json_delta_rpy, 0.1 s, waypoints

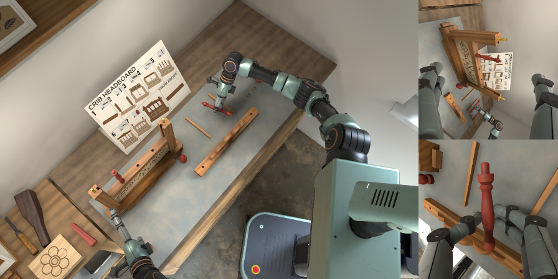R 491 -486 94, 18 43 -89, -12 -88 -45, 13, tips 0 -16 145, 12 14 146, -12 14 146. L 660 105 401, 57 -58 -58, 41 -41 82, 126, tips 0 75 145, 12 -74 147, -12 -74 147. Base. Camera 399 172 1415, 7 -36 -93, -98 -19 0

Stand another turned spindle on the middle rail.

{"right": {"position": {"x": 23.9, "y": 94.5, "z": 15.6}, "rotation": {"roll": 9.3, "pitch": -8.8, "yaw": 8.3}, "grip": 0.00, "thumb": {"thumb_x": 0.0, "thumb_y": 19.3, "thumb_z": -9.4}, "index": {"index_x": 0.0, "index_y": -15.7, "index_z": -6.7}, "middle": {"middle_x": 0.0, "middle_y": -15.9, "middle_z": -6.8}}, "left": {"position": {"x": 0.0, "y": 0.1, "z": -0.1}, "rotation": {"roll": 0.1, "pitch": 0.1, "yaw": -0.1}, "thumb": {"thumb_x": 0.0, "thumb_y": -0.1, "thumb_z": 0.0}, "index": {"index_x": 0.0, "index_y": 0.1, "index_z": 0.1}, "middle": {"middle_x": 0.0, "middle_y": 0.1, "middle_z": 0.1}}, "base": {"forward": 0.3, "left": -0.1, "turn_left": 0.0}}
